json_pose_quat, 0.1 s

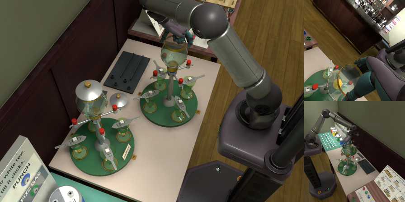R 467 -188 452, 0 0 -100, -94 -34 0, 96, tips 15 -13 123, 24 106 124, 6 106 126, -10 40 65, -22 39 57. Base. Camera 143 721 1335, 25 -53 -81, -89 -45 2
{"arm": {"position": [0.467, -0.188, 0.452], "rotation": [0.000, 0.819, -0.573, 0.002], "gripper": 0.096, "thumb": [0.015, -0.013, 0.123], "index": [0.024, 0.106, 0.124], "middle": [0.006, 0.106, 0.126], "ring": [-0.010, 0.040, 0.065], "little": [-0.022, 0.039, 0.057]}, "base": [0.000, 0.000, 0.000]}

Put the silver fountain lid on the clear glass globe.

{"arm": {"position": [0.467, -0.187, 0.464], "thumb": [0.014, -0.012, 0.123], "middle": [0.007, 0.106, 0.126], "little": [-0.022, 0.039, 0.059]}}
